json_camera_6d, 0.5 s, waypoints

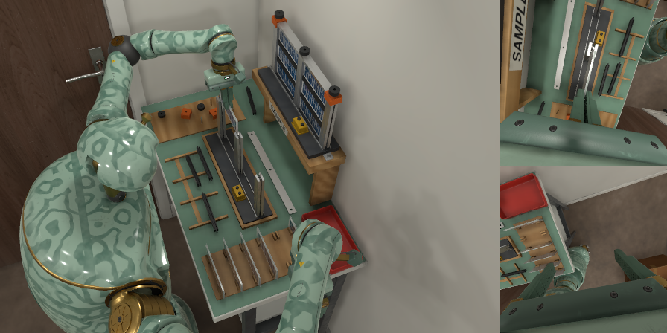R 124 269 1049, 0 61 79, 32 75 -58, 110. L -66 -187 1440, 7 74 67, -93 29 -22, 2. Base. Camera 1259, 1 -61 -79
{"right": {"position": [0.124, 0.269, 1.049], "rotation": [0.948, -0.253, 0.195, 0.320, 0.750, -0.580], "gripper": 0.110}, "left": {"position": [-0.066, -0.187, 1.440], "rotation": [0.356, 0.610, -0.708, -0.932, 0.285, -0.223], "gripper": 0.002}, "base": [0.000, 0.000, 0.000]}

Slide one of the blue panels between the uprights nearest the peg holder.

{"right": {"position": [0.124, 0.269, 1.049], "rotation": [0.948, -0.253, 0.195, 0.320, 0.750, -0.580], "gripper": 0.110}, "left": {"position": [-0.066, -0.117, 1.530], "rotation": [0.357, 0.607, -0.711, -0.932, 0.280, -0.228], "gripper": 0.000}, "base": [0.000, 0.000, 0.000]}
